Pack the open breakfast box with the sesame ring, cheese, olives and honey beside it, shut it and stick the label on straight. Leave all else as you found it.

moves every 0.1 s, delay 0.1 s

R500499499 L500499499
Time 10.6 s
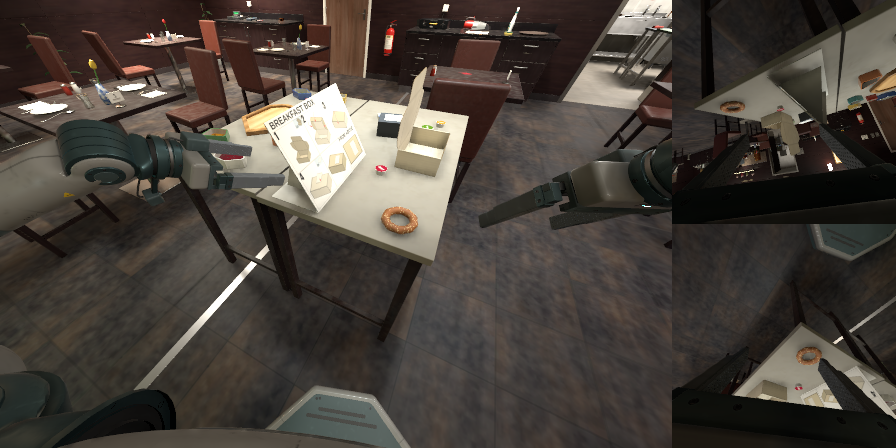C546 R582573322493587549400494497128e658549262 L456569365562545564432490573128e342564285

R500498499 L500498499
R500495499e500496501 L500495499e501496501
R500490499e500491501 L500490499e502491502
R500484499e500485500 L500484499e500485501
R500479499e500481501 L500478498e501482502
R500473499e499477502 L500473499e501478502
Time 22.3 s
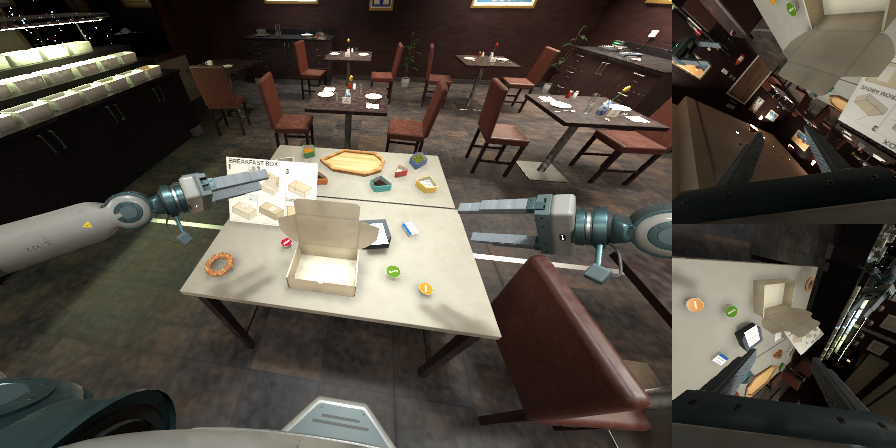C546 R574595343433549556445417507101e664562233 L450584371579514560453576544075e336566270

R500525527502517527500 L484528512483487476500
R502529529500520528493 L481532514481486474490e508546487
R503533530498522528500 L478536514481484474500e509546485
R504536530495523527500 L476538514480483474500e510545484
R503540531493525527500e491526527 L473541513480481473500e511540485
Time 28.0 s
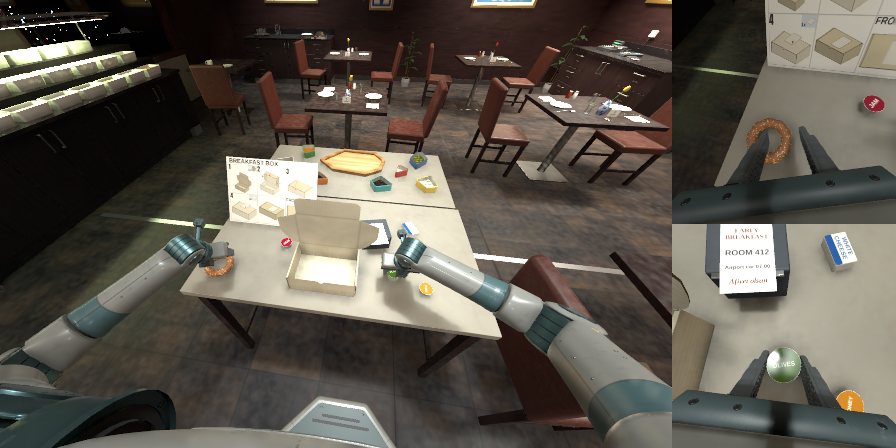C546 R553691368504594533599500487055e613619288 L390672376488582556598500521055e357616264

R497469499
R492462498
R479459496
R466460494e483491522
R454463493e473494526
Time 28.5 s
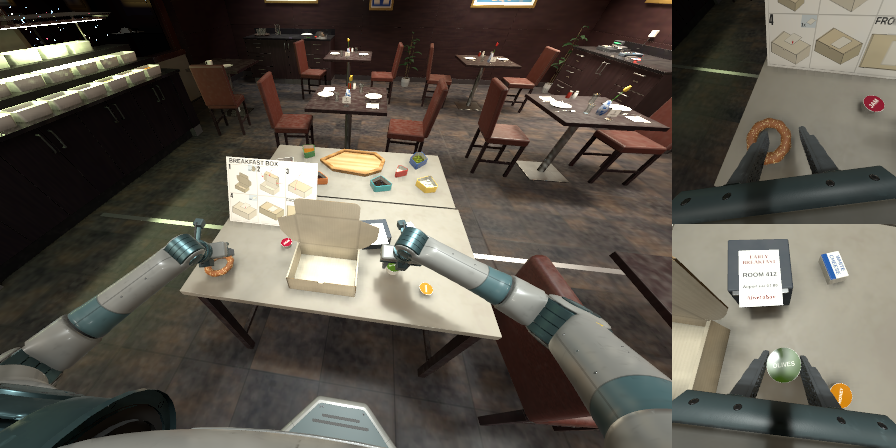C546 R549678367504594534599501487055e613616290 L390672376488582556598500521055e356616264

R447466492e465496528
R442470491500501500500e458500528
R439475491e453501527
R437482492
R436489493
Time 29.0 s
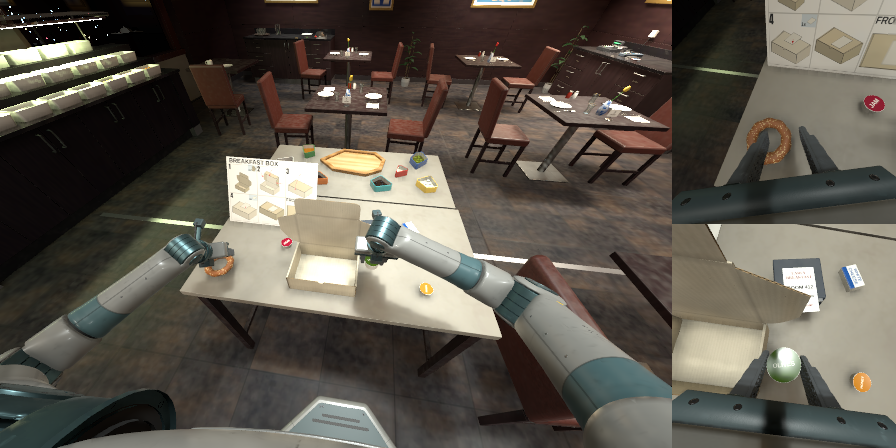C546 R527666364505594534599500486055e600615301 L390672376488582556598500521055e357616264

R438498494
R441503495
R451506496
R464506497
R480504498500499500500
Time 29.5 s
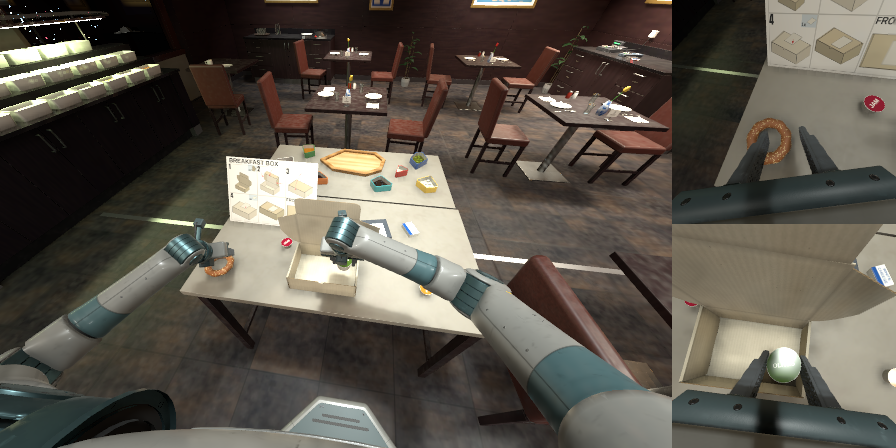C546 R503666363505594533599500485055e578617307 L391672376488582556598500521055e357616264

hold
R498500499
R500499499
hold
hold
hold
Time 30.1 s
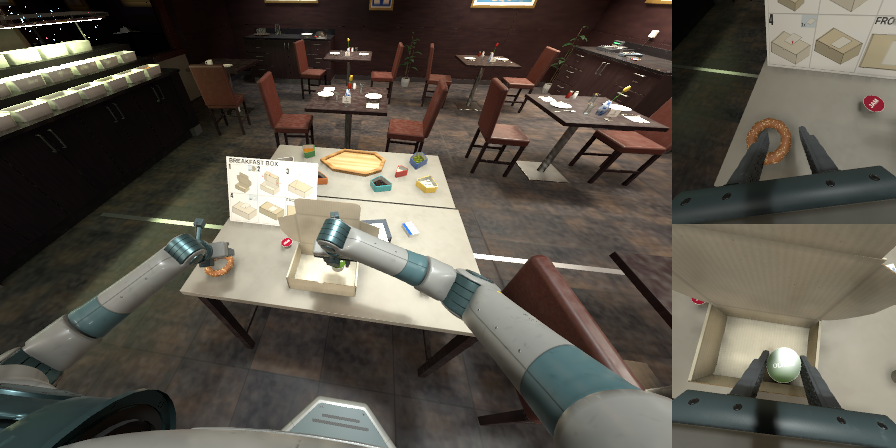C546 R499667362505594533599500486055e573618308 L391672376488582556598500521055e357616264

R501506498e501500499
R501513496e501503497
R502524494501500500500e502508492
R502531493e501513489
R502535492e501515487
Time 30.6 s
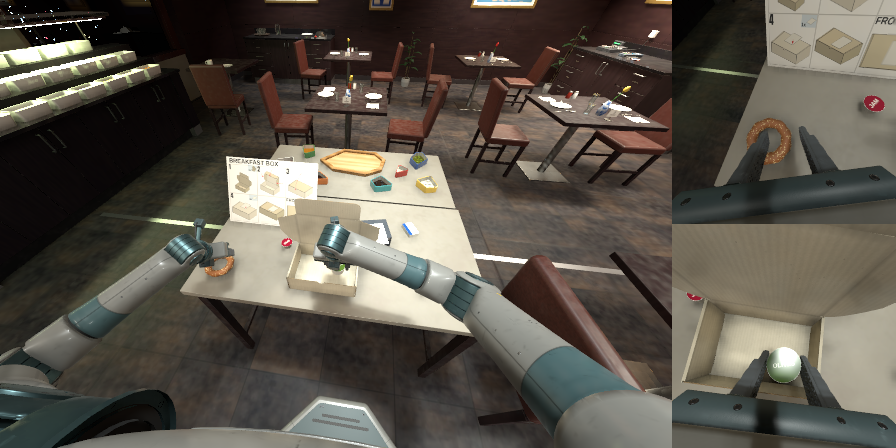C546 R499674361505594534599500486055e574620306 L391672376488582556598500521055e357616264

R502536492e500515487
R501534493e500513488
R502531494
R502525494
R502519496500500501510
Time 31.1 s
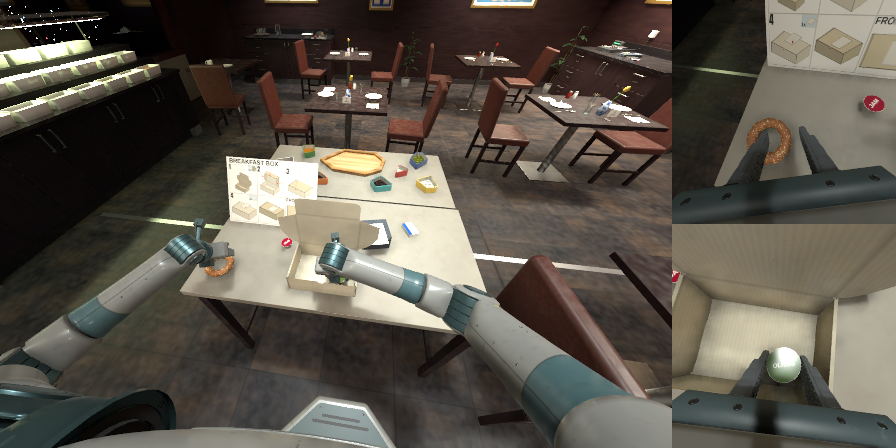C546 R499686359505594534599500486055e574625302 L391672376488582556598500521055e357616264

R501512496500500501509
hold
hold
R501498499
R501490501
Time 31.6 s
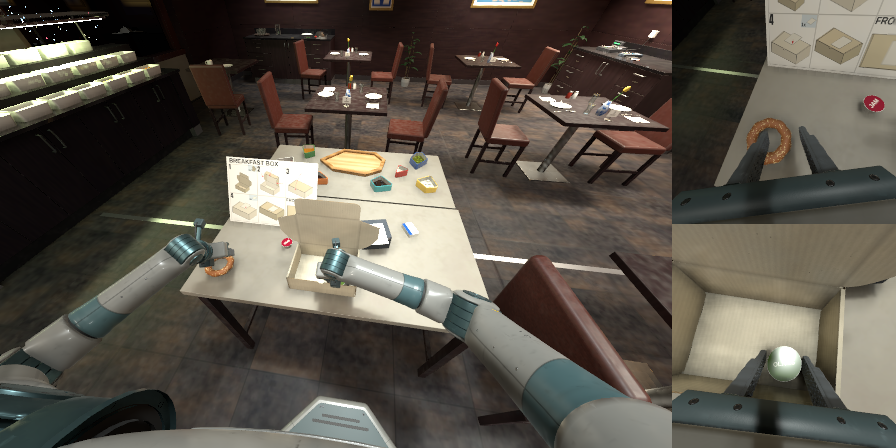C546 R500691358504594534599501486064e574627299 L391672376488582556598500521055e357616264

R500479503
R499464505
R499453506e499481518
R503447506501498500500
R509447504502494500507
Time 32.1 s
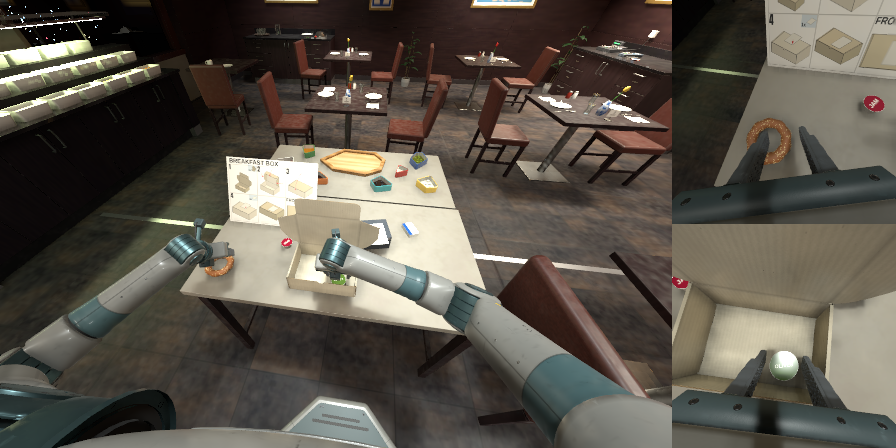C546 R499679360504594534599501486064e574624302 L391672376488582556598500521055e357616264

R524454499505486500500
R540462493507478500505
R554474488510475501500e580483482
R562484484511477501500e587484470
R565494483512484501500e584488460
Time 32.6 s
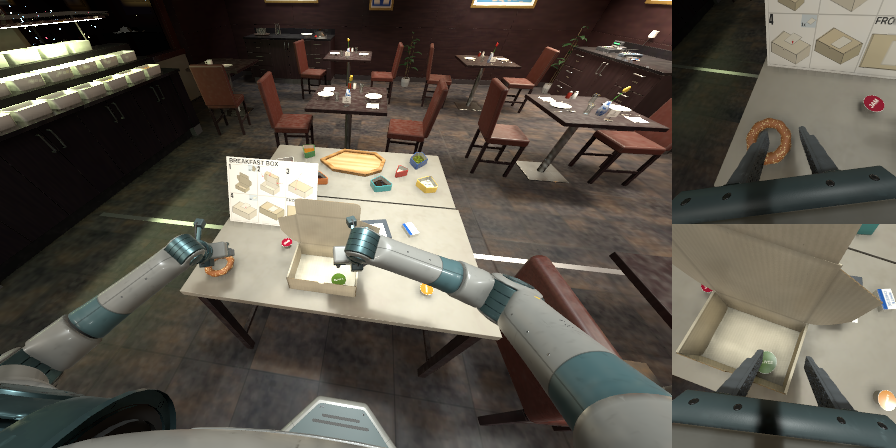C546 R512663359494590542599501510076e592616304 L391672376488582556598500521055e357616264

R566500483512491501500
R567505485512499501500
R569508486512505502503
R569511486512508502500
R570512486513509502500e550494438
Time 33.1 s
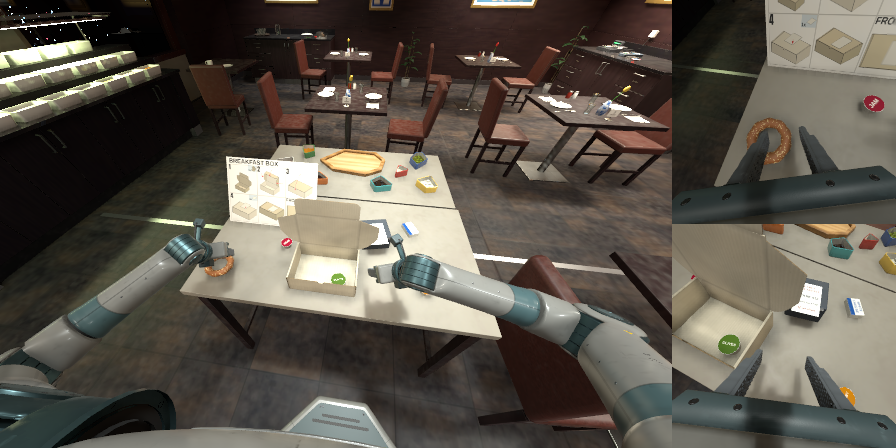C546 R539664353489582557598501518079e622613284 L390672376488582556598500521055e357616264

R570512485513508501500
R569512485513507501500
R567512485512506501500
R563511486512505501500
R553509488510504500500e524484456
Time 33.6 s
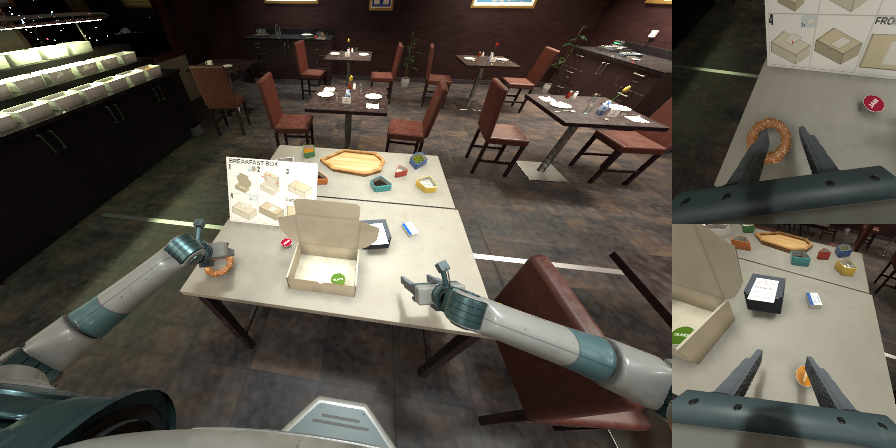C546 R567670348494570571600501507079e641610259 L390672376488582556598500521055e356616264

R540506490508503500500
R524504494
hold
hold
R501499499
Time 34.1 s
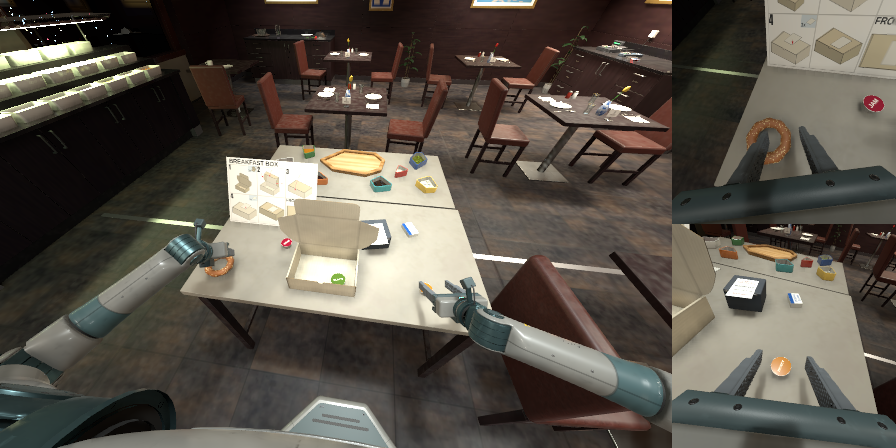C546 R580672346497564577600500504079e648605246 L390672376488582556598500521055e356616265

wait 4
R499499499
hold
hold
hold
R500506502
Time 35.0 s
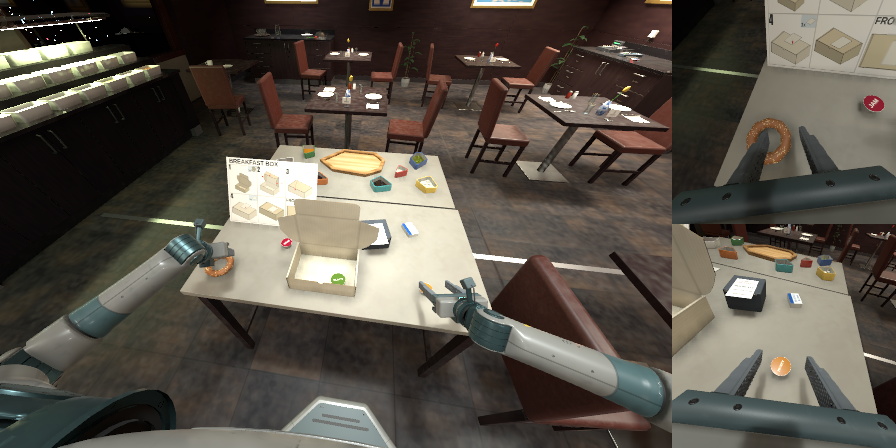C546 R580672345497564577600500504079e648605245 L390672376488582556598500521055e357616264

R500514504
R500524508
R500531510
R499534511
R499533510e486518508
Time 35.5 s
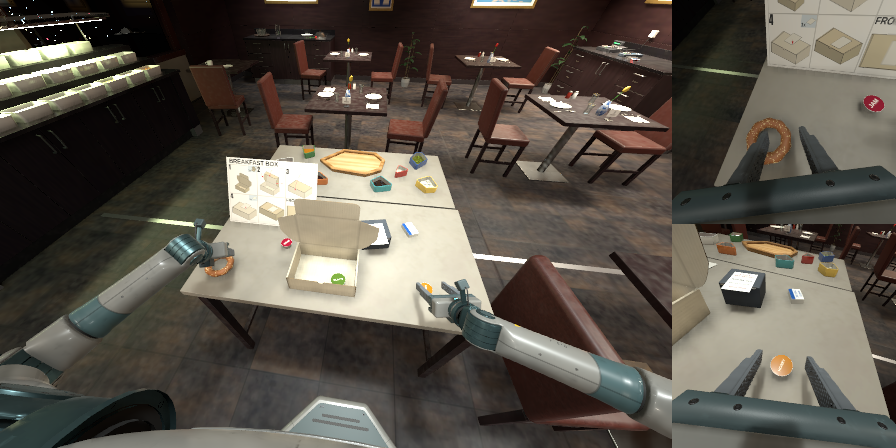C546 R580680348497564577600500504079e646609246 L390672376488582556598500521055e357616264

R499528509e488515508
R500522507e491511507
R500514504
hold
hold
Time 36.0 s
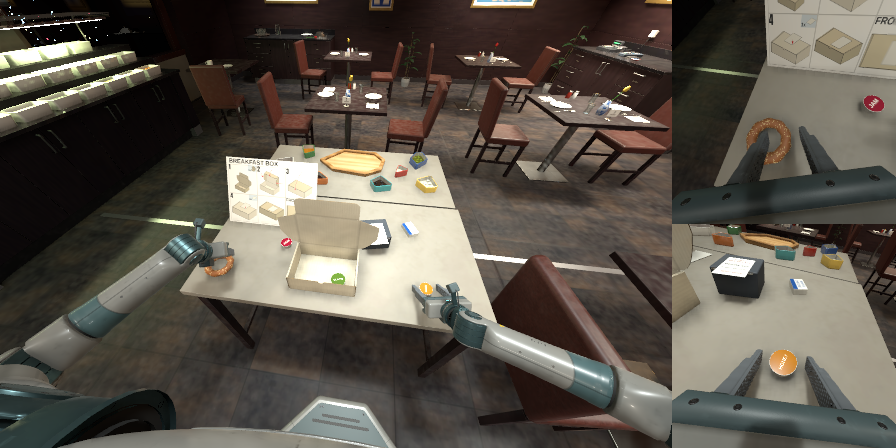C546 R580690352497564577600500504079e641614248 L390672376488582556598500521055e356616264

hold
R500499499500500499464
hold
R500499499
hold
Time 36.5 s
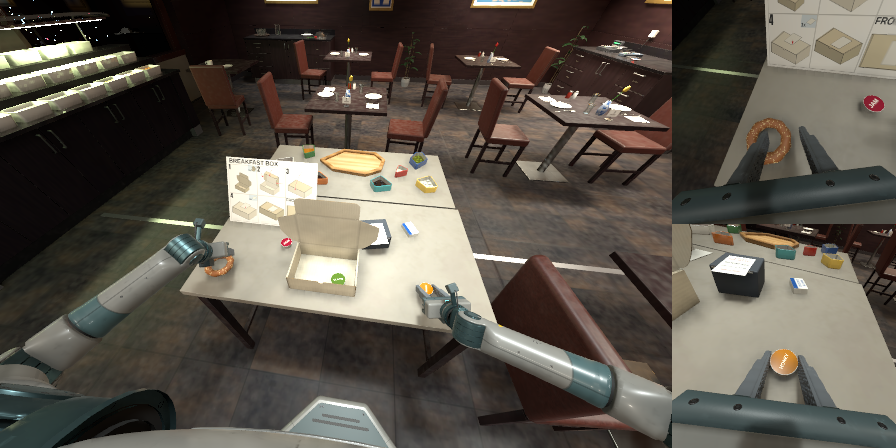C546 R580690352497564577600499504047e641615248 L390672376488582556598500521055e356616264

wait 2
R500490499
R499480499
R494469501
R486463503
R472464507e494499521
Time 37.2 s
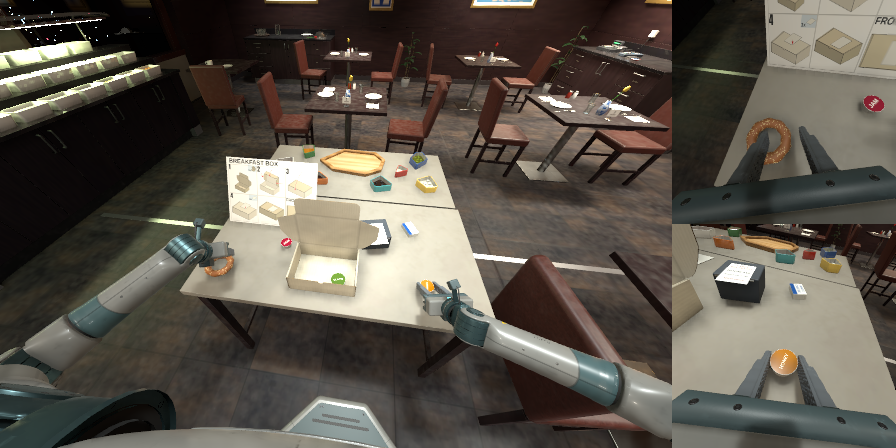C546 R579684352497564577600500504047e642613249 L390672376488582556598500521055e356616264

R458468511e483509530
R446474514e472518537
R439477516e463524541
R436479517e457525543
R435481517e452524544
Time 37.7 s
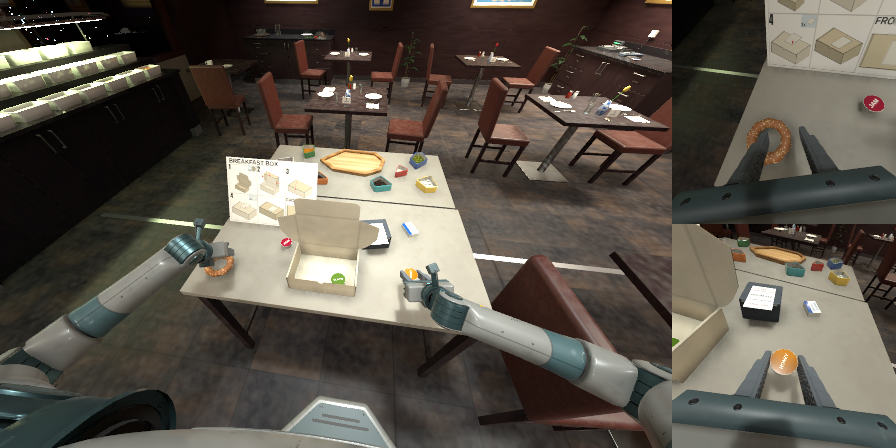C546 R560672357497564577600499504047e635617260 L390672376488582556598500521055e357616264

R434482518e448523544
R434483518e445520543
R434484518e442518541
R434486517500500501500e440515539
R434489518e438513537
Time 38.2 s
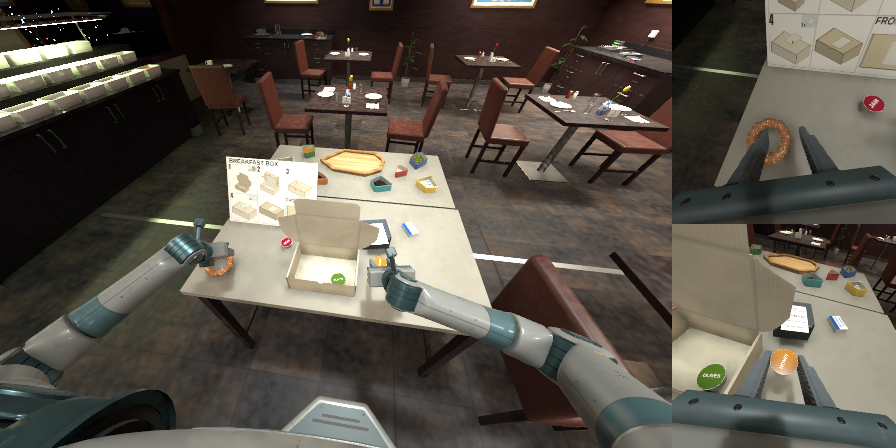C546 R533666365497564577600499504047e615626277 L390672376488582556598500521055e357616264

R433493518e436510534
R433497518e435508531
R434500518e434505527
R436503518e436504523
R440505517e439501519
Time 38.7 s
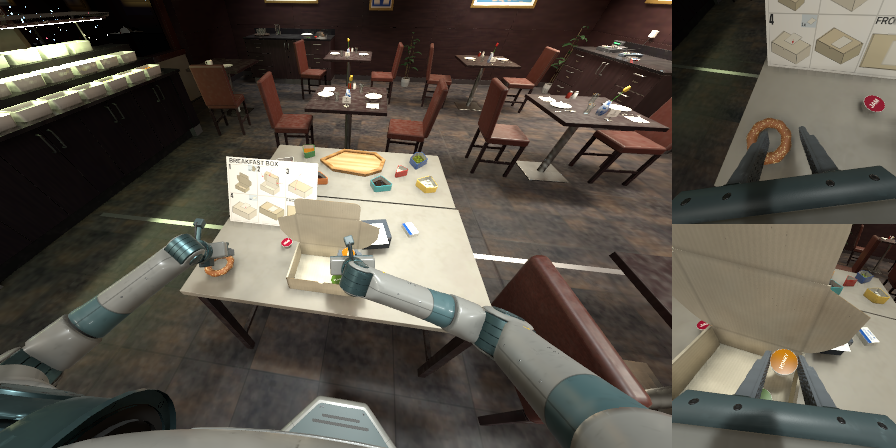C546 R505664373497564577600500503047e589630291 L390672376488582556598500521055e357616264

R450505514e449500515
R462504510e461499511
R478502505
hold
hold
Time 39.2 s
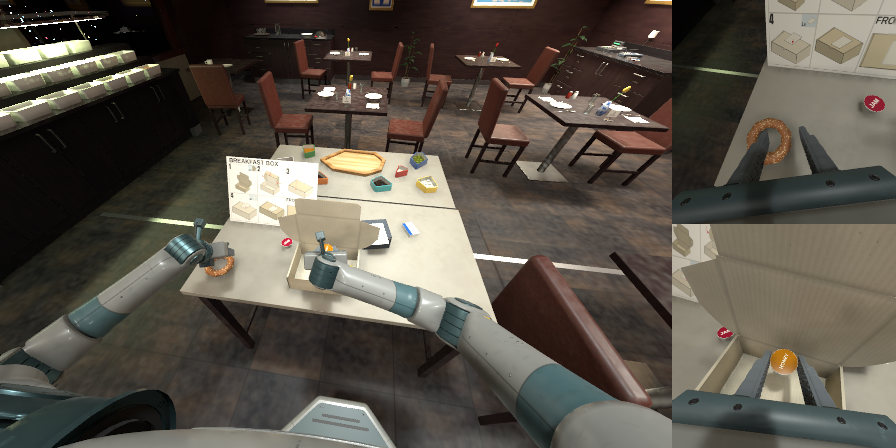C546 R488666378497564577600500504047e570631296 L391672376488582556598500521055e357616264

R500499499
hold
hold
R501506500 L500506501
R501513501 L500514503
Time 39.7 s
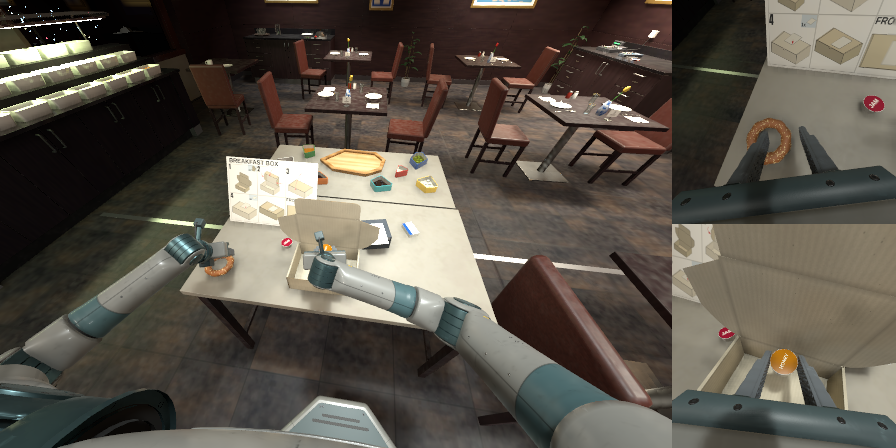C546 R487666378497564577600500504047e569631297 L391672376488582556598500521055e357616264

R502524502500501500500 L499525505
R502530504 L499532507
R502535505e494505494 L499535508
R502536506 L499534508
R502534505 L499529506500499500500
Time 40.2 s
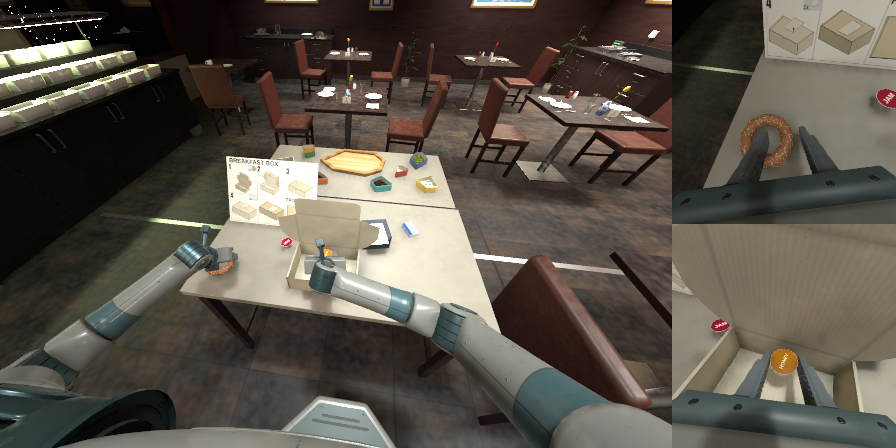C546 R488678380498564577600500503047e568633294 L390684379488582556598500521055e361621265

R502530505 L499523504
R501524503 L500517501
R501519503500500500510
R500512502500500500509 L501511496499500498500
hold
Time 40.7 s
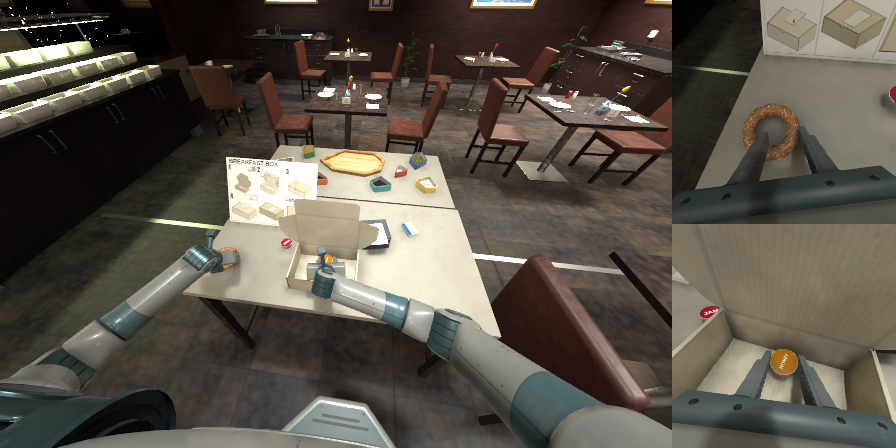C546 R488690383498564577600500503057e564635292 L389689382486581557598502521055e364625267

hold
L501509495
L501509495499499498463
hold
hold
